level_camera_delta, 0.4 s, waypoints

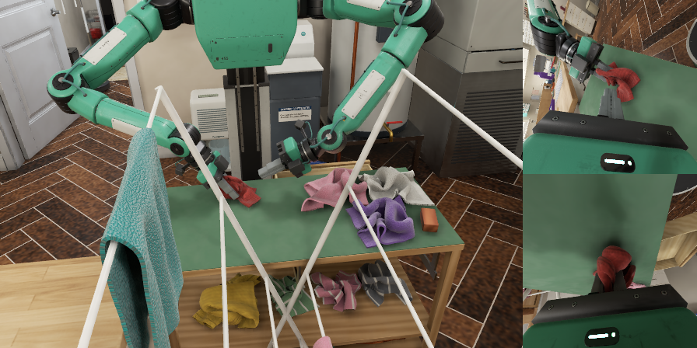R -101 670 989, 60 80 -7, 12 0 99, 11. L -16 606 987, -88 47 1, 46 84 29, 0. Base. Camera 1531, -2 53 85, 100 4 0

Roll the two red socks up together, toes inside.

R500468499500500500495 L506472497478512508545 B500500500
